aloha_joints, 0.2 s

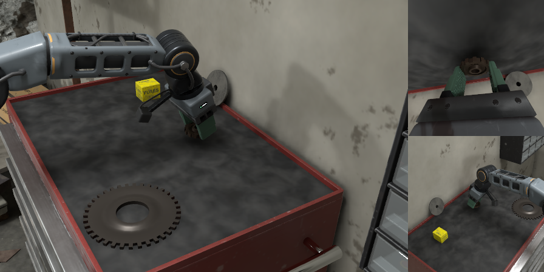R joints 6 62 36 9 63 -13, 753 -46 42, 35 10 -93, -8 99 8, 48. Torso joints 502. Camera 306 -772 525, 46 72 -52, 85 -52 2
[0.103, 1.075, 0.624, 0.155, 1.097, -0.220, 0.51, 0.502]

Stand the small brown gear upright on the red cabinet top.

[0.134, 1.079, 0.600, 0.296, 1.102, -0.099, 0.40, 0.502]
